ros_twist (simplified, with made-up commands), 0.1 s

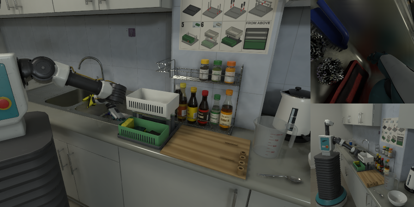R 187 -535 735, -10 27 -96, -84 -53 -6, 96, tips 15 -31 111, 21 125 112, 4 126 113, -12 126 109, -30 121 88. Base. Camera -910 -167 1376, 79 -48 -38, -52 -85 -1

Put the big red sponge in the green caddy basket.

twist: {linear: {x: -0.008, y: 0.005, z: -0.022}, angular: {x: 0.02, y: 0.02, z: -0.04}}
gripper: {position: 0.096}
thumb: {thumb_x: 0.000, thumb_y: 0.000, thumb_z: 0.000}
index: {index_x: 0.000, index_y: 0.000, index_z: 0.000}
middle: {middle_x: 0.000, middle_y: 0.000, middle_z: 0.000}
ring: {ring_x: 0.000, ring_y: 0.000, ring_z: 0.000}
little: {little_x: 0.000, little_y: 0.000, little_z: 0.000}
cmd_vel: {linear: {x: 0.000, y: 0.000}, angular: {z: 0.00}}
